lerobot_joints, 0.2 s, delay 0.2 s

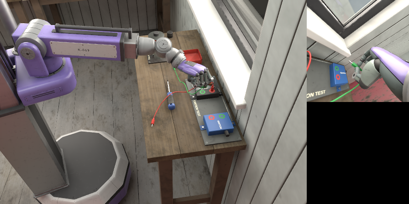R joints 25 85 29 -57 -39 51, 614 -376 162, 11 -51 -85, 62 -64 46, 0, tips 19 39 105, 19 56 103, 7 32 70, -8 28 64, -17 31 57. Torso joints 630. Camera 175 -1084 950, 21 66 -72, 93 -36 -6
{"j1.pos": 24.6, "j2.pos": 85.1, "j3.pos": 29.4, "j4.pos": -57.5, "j5.pos": -39.0, "j6.pos": 51.2, "grip.pos": 0, "thumb_x.pos": 19.0, "thumb_y.pos": 38.5, "thumb_z.pos": 104.6, "index_x.pos": 19.3, "index_y.pos": 55.6, "index_z.pos": 103.4, "middle_x.pos": 6.7, "middle_y.pos": 32.3, "middle_z.pos": 69.7, "ring_x.pos": -7.9, "ring_y.pos": 28.4, "ring_z.pos": 63.8, "little_x.pos": -17.2, "little_y.pos": 30.7, "little_z.pos": 57.0, "t1.pos": 629.8}

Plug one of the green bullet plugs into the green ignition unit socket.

{"j1.pos": 29.6, "j2.pos": 79.9, "j3.pos": 41.3, "j4.pos": -64.2, "j5.pos": -16.9, "j6.pos": 32.2, "grip.pos": 0, "thumb_x.pos": 21.7, "thumb_y.pos": 61.1, "thumb_z.pos": 85.5, "index_x.pos": 23.3, "index_y.pos": 38.5, "index_z.pos": 90.8, "middle_x.pos": 6.7, "middle_y.pos": 32.4, "middle_z.pos": 69.7, "ring_x.pos": -8.5, "ring_y.pos": 28.6, "ring_z.pos": 62.2, "little_x.pos": -16.2, "little_y.pos": 30.8, "little_z.pos": 57.7, "t1.pos": 629.8}
